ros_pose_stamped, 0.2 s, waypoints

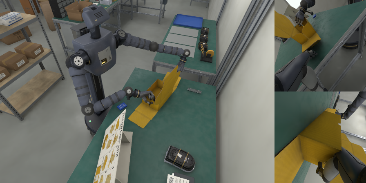R 577 21 868, 91 -7 -40, 8 100 1, 0, tips 17 37 107, 20 51 108, 6 46 63, -10 42 56, -22 42 51. L 530 511 808, 0 6 -100, -1 100 6, 96, tips 15 30 112, 21 -124 111, 4 -125 112, -12 -125 110, -29 -120 89. Base. Camera 911 -683 1797, -40 56 -72, 80 60 2
right_pose: {position: {x: 0.5766, y: 0.0210, z: 0.8682}, orientation: {x: 0.034, y: 0.837, z: -0.019, w: 0.546}}
right_gripper: {position: 0.0000}
right_thumb: {thumb_x: 0.0170, thumb_y: 0.0366, thumb_z: 0.1069}
right_index: {index_x: 0.0197, index_y: 0.0510, index_z: 0.1079}
right_middle: {middle_x: 0.0065, middle_y: 0.0455, middle_z: 0.0625}
right_ring: {ring_x: -0.0104, ring_y: 0.0422, ring_z: 0.0559}
right_little: {little_x: -0.0220, little_y: 0.0422, little_z: 0.0507}
left_pose: {position: {x: 0.5299, y: 0.5114, z: 0.8077}, orientation: {x: 0.003, y: -1.000, z: -0.031, w: 0.000}}
left_gripper: {position: 0.0960}
left_thumb: {thumb_x: 0.0152, thumb_y: 0.0297, thumb_z: 0.1123}
left_index: {index_x: 0.0208, index_y: -0.1244, index_z: 0.1113}
left_middle: {middle_x: 0.0037, middle_y: -0.1254, middle_z: 0.1123}
left_ring: {ring_x: -0.0125, ring_y: -0.1248, ring_z: 0.1101}
left_little: {little_x: -0.0290, little_y: -0.1198, little_z: 0.0894}
base: {forward: 0.0000, left: 0.0000, turn_left: 0.000}

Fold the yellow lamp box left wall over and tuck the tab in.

right_pose: {position: {x: 0.5787, y: 0.0183, z: 0.8577}, orientation: {x: 0.036, y: 0.829, z: -0.023, w: 0.558}}
right_gripper: {position: 0.0004}
right_thumb: {thumb_x: 0.0187, thumb_y: 0.0457, thumb_z: 0.1012}
right_index: {index_x: 0.0213, index_y: 0.0419, index_z: 0.1021}
right_ring: {ring_x: -0.0097, ring_y: 0.0417, ring_z: 0.0566}
right_little: {little_x: -0.0216, little_y: 0.0422, little_z: 0.0505}
left_pose: {position: {x: 0.5278, y: 0.4815, z: 0.8004}, orientation: {x: 0.004, y: -1.000, z: -0.007, w: -0.001}}
left_thumb: {thumb_x: 0.0152, thumb_y: 0.0303, thumb_z: 0.1116}
left_index: {index_x: 0.0209, index_y: -0.1238, index_z: 0.1116}
left_middle: {middle_x: 0.0042, middle_y: -0.1241, middle_z: 0.1136}
left_ring: {ring_x: -0.0125, ring_y: -0.1236, ring_z: 0.1114}
left_little: {little_x: -0.0291, little_y: -0.1189, little_z: 0.0904}
